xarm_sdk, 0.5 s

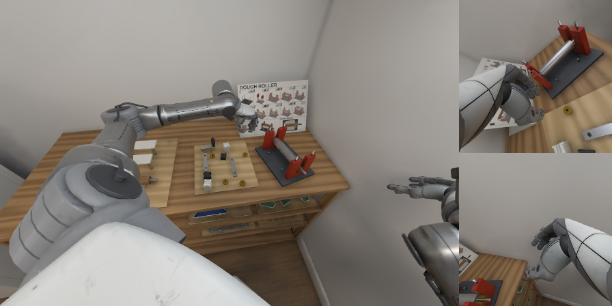R 587 -186 308, 50 50 -70, 70 -71 -1, 50, tips 13 18 134, 25 84 135, 6 84 136, -11 84 132. L 671 355 178, 7 10 -99, -79 61 0, 31, tips 15 -28 133, 24 -75 135, 6 -76 135, -11 -78 131. Base. Head 36 47. Camera 120 48 690, 55 40 -73, 59 -81 0
right.set_servo_cartesian([587.2, -185.9, 307.8, -179.3, -45.2, 44.3])
right.set_gripper_position(407)
right.move_thumb(13.2, 17.9, 133.8)
right.move_index(25.1, 83.7, 135.5)
right.move_middle(6.4, 83.9, 135.6)
right.move_ring(-11.1, 84.4, 131.6)
left.set_servo_cartesian([671.4, 355.1, 178.3, -179.9, 7.0, -127.8])
left.set_gripper_position(258)
left.move_thumb(14.9, -27.9, 133.0)
left.move_index(24.4, -74.8, 134.9)
left.move_middle(6.3, -76.3, 134.7)
left.move_ring(-11.5, -78.3, 131.5)
base.move(0.0, 0.0, 0.0)
head.move(36.1, 46.9)

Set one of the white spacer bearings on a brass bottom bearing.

right.set_servo_cartesian([587.3, -185.8, 307.8, -179.4, -45.2, 44.3])
right.set_gripper_position(406)
right.move_thumb(13.4, 17.8, 133.8)
right.move_index(25.3, 83.2, 135.5)
right.move_middle(6.4, 84.0, 135.6)
right.move_ring(-11.2, 84.3, 131.6)
left.set_servo_cartesian([640.2, 435.7, 101.2, -180.1, 9.6, -129.6])
left.set_gripper_position(307)
left.move_thumb(14.0, -23.5, 133.8)
left.move_index(24.8, -77.7, 135.2)
left.move_middle(6.3, -77.6, 135.3)
left.move_ring(-11.5, -78.2, 131.5)
head.move(36.0, 46.9)
